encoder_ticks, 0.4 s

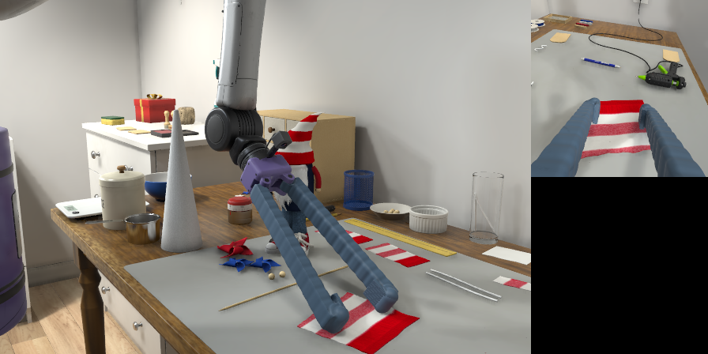R joints 19 61 126 -117 57 7, 542 -497 29, 6 -81 -58, -100 -7 0, 82. Torso joints 206. Camera 5 -1072 391, 53 82 -20, 84 -54 -1
2260,2740,3477,722,2698,2126,82,206

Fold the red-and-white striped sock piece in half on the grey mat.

2302,2747,3445,623,2695,2090,83,206
